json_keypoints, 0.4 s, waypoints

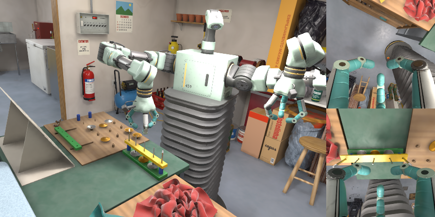R 464 -50 974, -2 0 -100, -70 -71 2, 50, tips 0 -33 134, 28 16 134, -29 16 134. L 323 422 1118, 0 0 -100, 64 -77 0, 31, tips 0 23 132, 20 -12 133, -20 -12 133. Base. Camera 1163 464 1410, -80 -49 -36, -54 84 8
{"right": {"points": [467.1, -50.5, 1094.3, 488.5, -25.2, 973.8, 439.7, -75.0, 974.9], "thumb": [0.0, -32.9, 133.8], "index": [28.4, 16.3, 133.7], "middle": [-28.8, 16.2, 134.0]}, "left": {"points": [323.5, 421.7, 1237.9, 339.6, 402.5, 1117.9, 307.2, 441.5, 1118.0], "thumb": [0.0, 23.2, 132.4], "index": [20.3, -11.6, 133.1], "middle": [-20.3, -11.6, 133.1]}, "base": [0.0, 0.0, 0.000]}

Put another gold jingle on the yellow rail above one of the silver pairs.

{"right": {"points": [368.3, -146.3, 1070.6, 392.4, -121.3, 950.5, 343.8, -171.8, 950.7], "thumb": [0.0, -33.7, 133.8], "index": [28.3, 15.9, 133.2], "middle": [-29.1, 16.7, 134.4]}, "left": {"points": [323.6, 420.6, 1238.3, 339.7, 401.6, 1118.2, 307.3, 440.6, 1118.4], "thumb": [0.0, 23.0, 132.3], "middle": [-20.3, -11.6, 133.2]}, "base": [0.0, 0.1, 0.000]}
